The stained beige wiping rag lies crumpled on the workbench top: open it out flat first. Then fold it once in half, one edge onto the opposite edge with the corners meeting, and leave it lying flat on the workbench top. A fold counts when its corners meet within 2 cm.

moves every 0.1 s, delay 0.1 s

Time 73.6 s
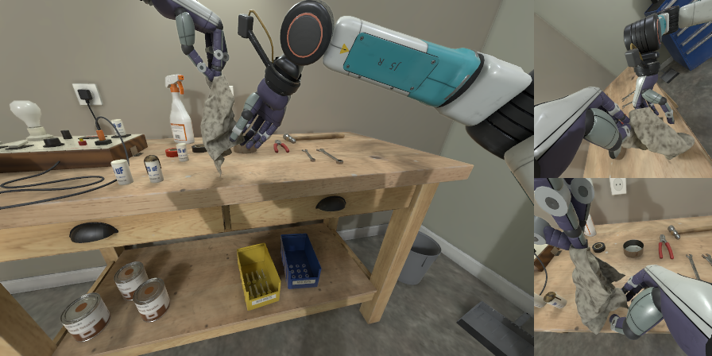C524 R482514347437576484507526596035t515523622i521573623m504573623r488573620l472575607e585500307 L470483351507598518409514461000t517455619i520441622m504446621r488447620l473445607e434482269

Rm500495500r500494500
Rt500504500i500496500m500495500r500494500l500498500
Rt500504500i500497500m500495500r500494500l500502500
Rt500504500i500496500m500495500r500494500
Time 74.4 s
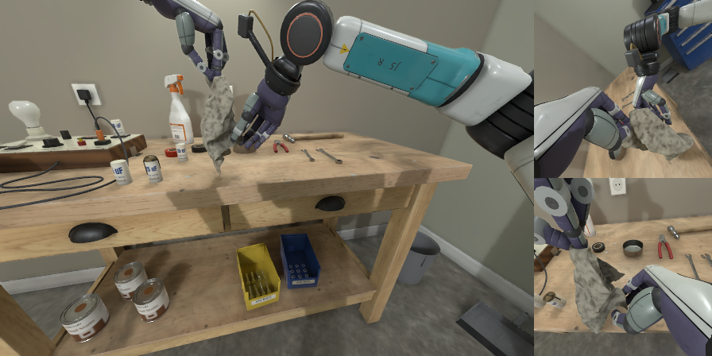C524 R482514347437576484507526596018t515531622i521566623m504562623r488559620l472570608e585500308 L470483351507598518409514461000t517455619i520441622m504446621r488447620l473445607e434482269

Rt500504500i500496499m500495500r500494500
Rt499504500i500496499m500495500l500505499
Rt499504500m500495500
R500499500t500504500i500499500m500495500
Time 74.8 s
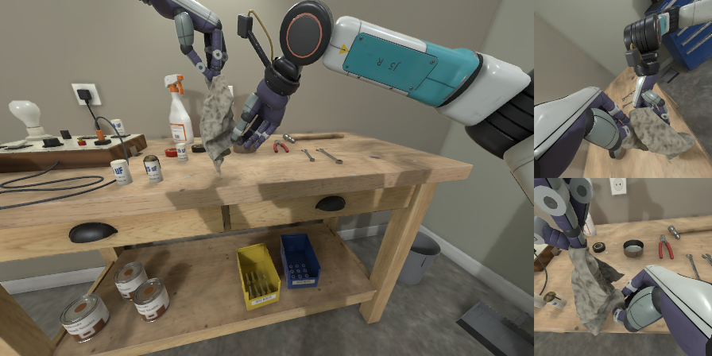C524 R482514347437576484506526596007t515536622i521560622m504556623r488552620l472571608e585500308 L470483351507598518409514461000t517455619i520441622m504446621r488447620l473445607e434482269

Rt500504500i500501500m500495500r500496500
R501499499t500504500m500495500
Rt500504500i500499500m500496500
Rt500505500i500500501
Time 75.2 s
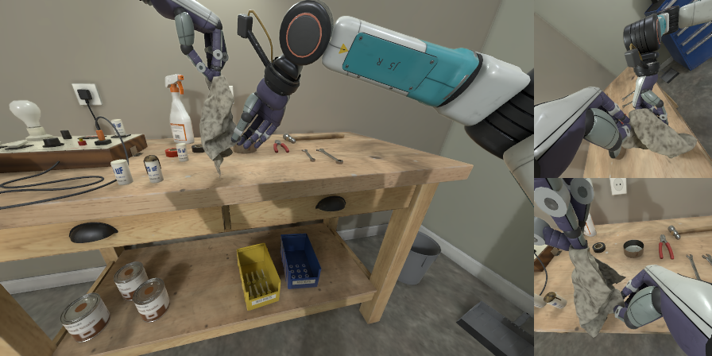C524 R482514347437576484507526596000t515540622i521560622m504550623r487549620l472575607e585500308 L470483351507598518409514461000t517455619i520441622m504446621r488447620l473445607e434482269

Rt500506499
Rt500506499i500499500
Rt500507499i500496499
Ri500495499
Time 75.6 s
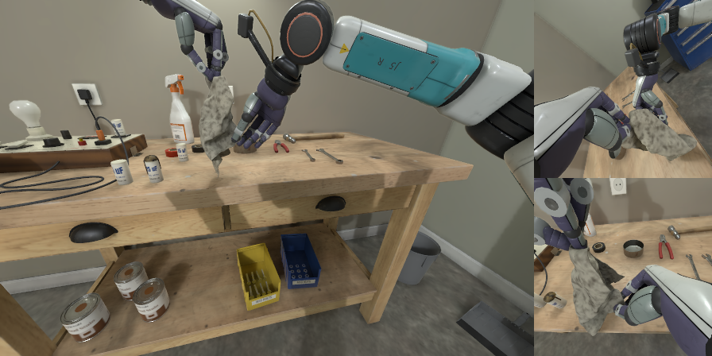C524 R482514347437576484507526596000t516542623i521560622m504551625r488548620l472575607e585500308 L470483351507598518409514461000t517455619i520441622m504446621r488447620l473445607e434482269

hold
Rt499502498
Ri500495499
R500499499
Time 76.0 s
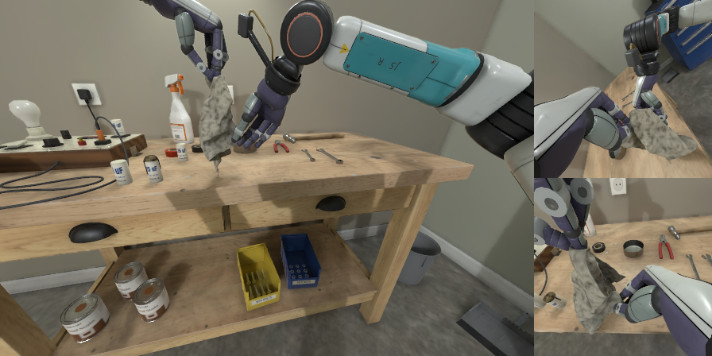C524 R482514347437576484507526596000t516543623i521557622m504551625r488548620l472575607e585500307 L470484351507598518409514461000t517455619i520441622m504446621r488447620l473445607e434482269

Rt499502499i500495499
Rt499502499i500495499
R501500500
Rt499502499i499494498
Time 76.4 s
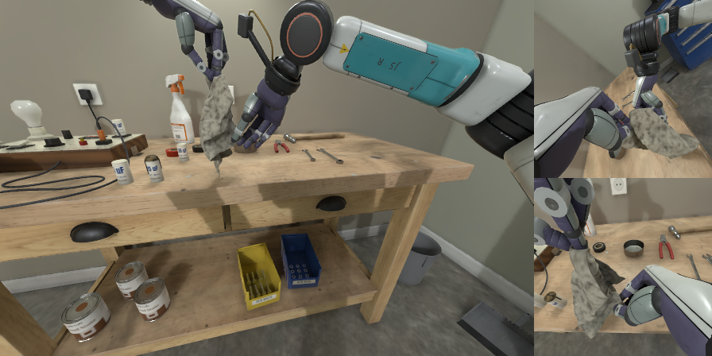C524 R482514347437576484507526596000t516541623i522555621m504549624r488548620l472575607e585500307 L470483351507598518409514461000t517455619i520441622m504446621r488447620l473445607e434482269

Rt500504498i499498499l501495501
Rt500510496i499495498m500496498
Rt501515494i499493498m501495498
R499499499t501516493i499491497m501494497l500502500
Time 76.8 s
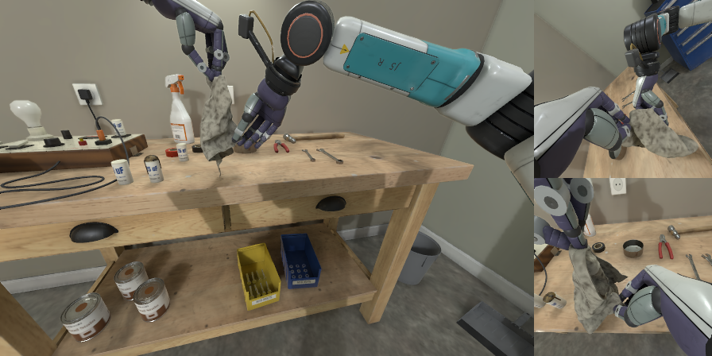C524 R483514347437576484507526596000t515541623i521554621m504549624r488548620l473571608e586500307 L471483351507598518409514461000t517455619i520441622m504446621r488447620l473445607e435482269

Rl500504500
hold
hold
hold
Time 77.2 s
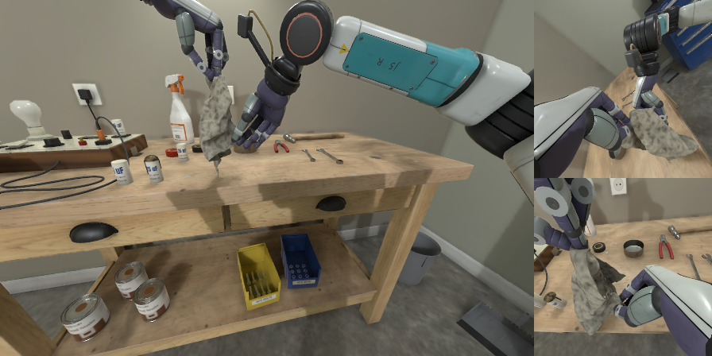C524 R482514347437576484507526596000t515541623i521554621m504549624r488548620l473574608e585500308 L470483351507598518409514461000t517455619i520441622m504446621r488447620l473445607e434482269

hold
hold
R500500500
Le498498497
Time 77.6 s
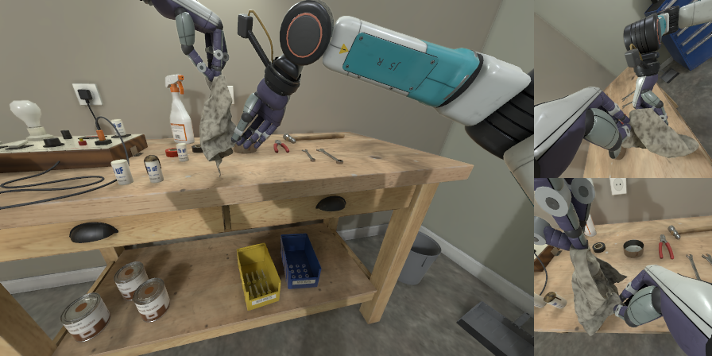C524 R482514347437576484507526596000t515541623i521554621m504549624r488548620l473574608e585500308 L470483351507598518409514461000t517455619i520441622m504446621r488447620l473445607e434482269

hold
hold
hold
L500499499
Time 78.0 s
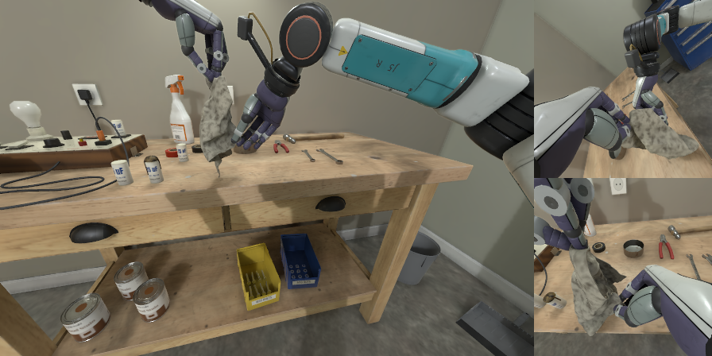C524 R482514347437576484507526596000t515541623i521554621m504549624r488548620l473574608e585500308 L470484351507598518409514461000t517455619i520441622m504446621r488447620l473445607e434482269

hold
hold
hold
hold
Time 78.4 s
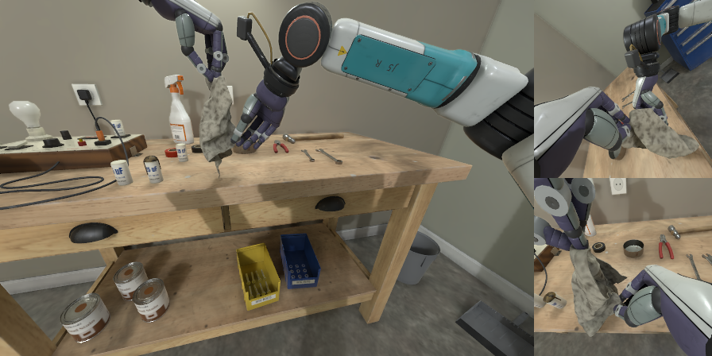C524 R482514347437576484506526596000t515541623i521554621m504549624r488548620l473574608e585500308 L470484351507598518409514461000t517455619i520441622m504446621r488447620l473445607e433482269

hold
hold
R501499499
hold
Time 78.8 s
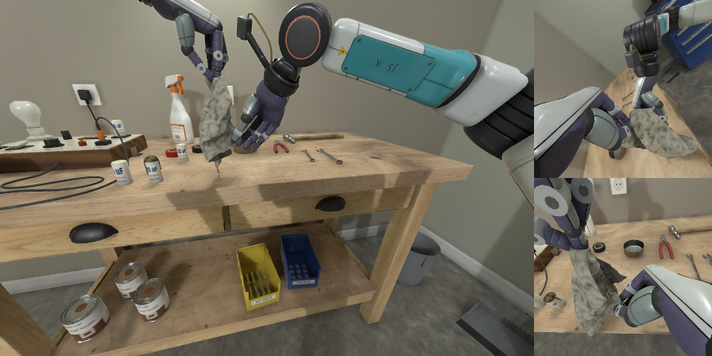C524 R482514347437576484506526596000t515541623i521554621m504549624r488548620l473574608e585500308 L470484351507598518409514461000t517455619i520441622m504446621r488447620l473445607e433482269

hold
L500499499500498499500
R502499499501499499500 L500499498500495499500
R503498498502497498500 L499500497499491499500
R505496497503495497500 L500499495498487498500
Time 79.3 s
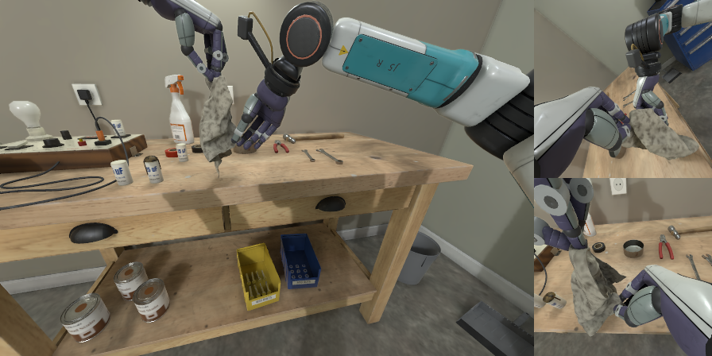C524 R482514347438577484506525597000t515541623i521554621m504549624r488548620l473574608e585500307 L470484351507598518410514458000t517455619i520441622m504446621r488447620l473445607e431482268

R506497497503494496500 L500500495498484497500e479492484
R506497498503494496500 L500501496498482497500l500501500
R506496497503495496500 L500500495498482497500
R507496497503495496500 L501499495498483497500
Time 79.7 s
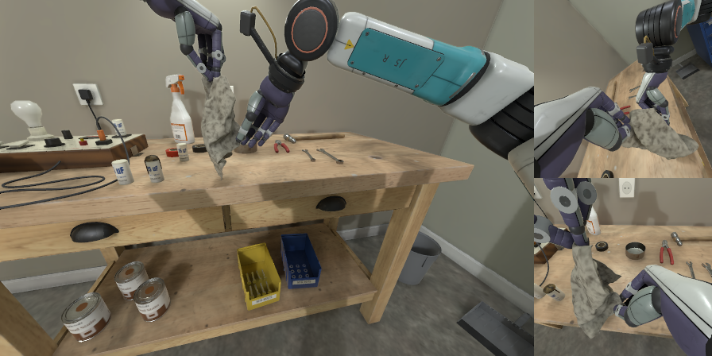C524 R485513346443580483499521598000t515541623i521553621m504549624r488548620l473574608e586500307 L470484349507598516423516438000t517455619i520441622m504445621r488447620l473445607e423479262

R506497497504494496500 L500500495498483497500i500509498
R506496497504494496500 L499501495498482497500
R505496497503494496500 L499500494497482497500e498486484
R505496497503494496500 L499499494497482498500m500503499
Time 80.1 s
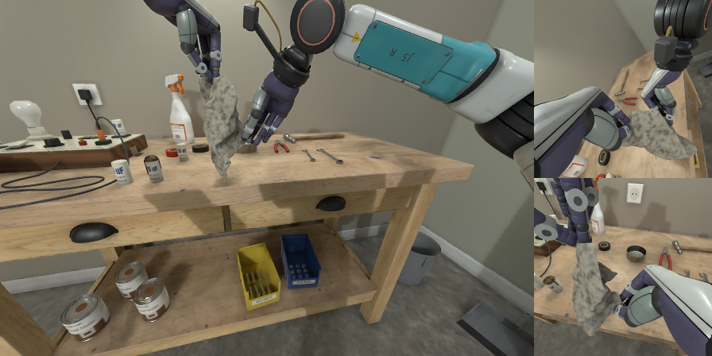C524 R488512345450585483492516598000t515541623i521553621m504549624r488548620l473574608e588500306 L470484347507599515443516420000t517455619i521441622m504445621r488447620l473446607e419475255

R506497497504494496500 L499499495498482498500t500491496
R506497497504494496500 L499500495498482497500
R505497496503494496500 L499500495498482497500e502492492
R506496496503494496500 L500501494497482498500e502496496
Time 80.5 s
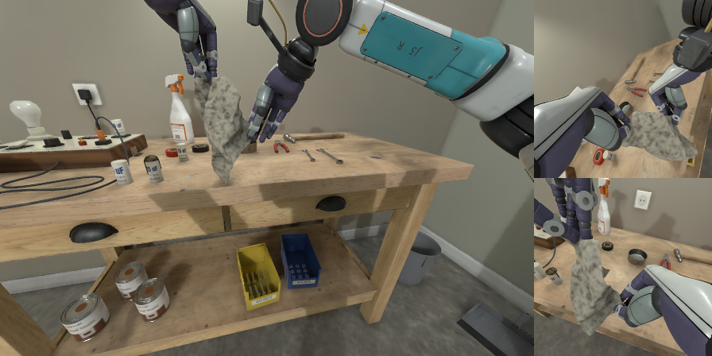C524 R491511344457589483484511598000t515541623i521553621m504549624r488548620l473574608e588499305 L470485345507599513467515407000t516455619i521442622m504446622r488447620l473446607e420469249

R507495497503494496500 L500502493497482498500e502497497
R508494496504494496500 L501502493498482498500e502497497
R508492495504494496500 L501502492498482497500r500501500e502497498
R508492495504494496500 L501503491498483497500e502497499
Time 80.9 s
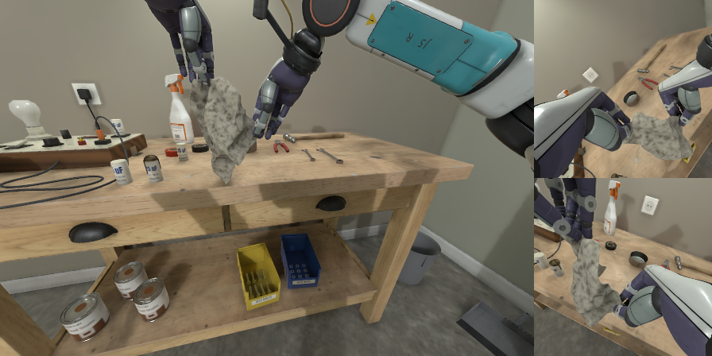C524 R494509343464592484476507597000t515541623i521553621m504548624r488548620l473574608e590499304 L469485343507599512494512401000t516455619i521442622m504446622r488447620l473446607e420467248

R508493497503494496500 L500505492497483498500e503499500
R508493496503494496500 L500504492497482498500e504500502
R508492496503494496500 L500503492498482497500e504500503
R508492495503494496500 L500503492498482497500e505500504
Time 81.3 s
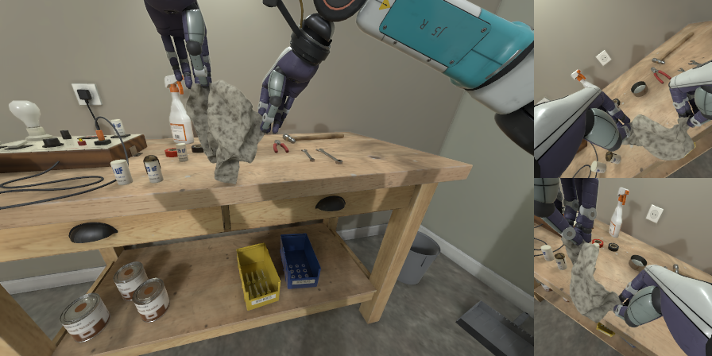C524 R497506341470594486467504594000t515541623i521553621m504548624r488548620l473574608e591498303 L470487339508599510521508403000t516455619i521442622m504446622r488448620l473446607e421467248

R509491495504495496500 L501505490497482497500e505501505
R511490494504495496500 L503506489497483498500e504502506
R515486490503495496500 L506509484498485498500e502503505
R518480487502495497500 L509511479498487498500
